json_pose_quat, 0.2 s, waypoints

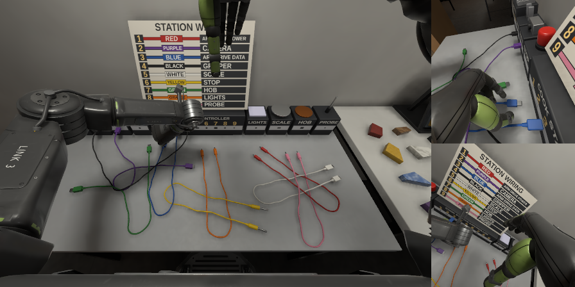R 427 1 1265, 0 0 -100, 100 0 0, 96, tips 15 -12 123, 21 106 124, 4 106 125, -13 107 122, -28 104 102. L 546 195 901, 42 10 -90, 28 -96 3, 16, tips 15 -25 124, 15 -69 126, 6 -44 74, -10 -40 66, -21 -40 59. Base. Head 0 51. Camera 100 1 1408, 62 0 -78, 0 -100 0
{"right": {"position": [0.427, 0.001, 1.265], "rotation": [0.001, -0.707, -0.707, 0.001], "gripper": 0.096, "thumb": [0.015, -0.012, 0.123], "index": [0.021, 0.106, 0.124], "middle": [0.004, 0.106, 0.125], "ring": [-0.013, 0.107, 0.122], "little": [-0.028, 0.104, 0.102]}, "left": {"position": [0.546, 0.195, 0.901], "rotation": [0.019, -0.965, -0.141, -0.222], "gripper": 0.016, "thumb": [0.015, -0.025, 0.124], "index": [0.015, -0.069, 0.126], "middle": [0.006, -0.044, 0.074], "ring": [-0.010, -0.040, 0.066], "little": [-0.021, -0.040, 0.059]}, "base": [0.000, 0.000, 0.000], "head": [0.002, 0.897]}

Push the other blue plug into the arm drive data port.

{"right": {"position": [0.427, 0.000, 1.264], "rotation": [0.000, -0.707, -0.707, 0.000]}, "left": {"position": [0.512, 0.262, 0.876], "rotation": [0.020, -0.964, -0.143, -0.224], "gripper": 0.017, "thumb": [0.014, -0.025, 0.124], "index": [0.015, -0.070, 0.126], "ring": [-0.010, -0.040, 0.065], "little": [-0.021, -0.039, 0.060]}, "head": [0.005, 0.897]}
